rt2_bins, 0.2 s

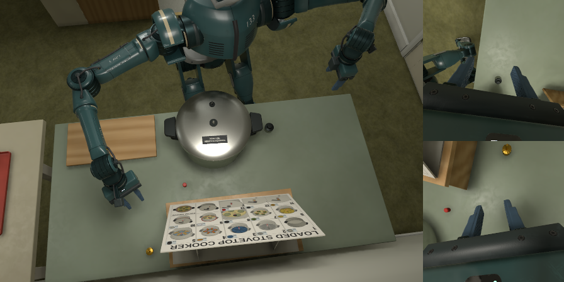R 514 -514 924, 41 11 -90, 23 -97 -1, 39. L 365 301 1031, 1 -1 -100, 97 -25 1, 70. Base. Camera 746 -326 1962, -31 13 -94, 36 93 1

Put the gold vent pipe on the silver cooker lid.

0 173 117 112 132 110 84 164 125 156 124 128 128 128 94 128 128 128
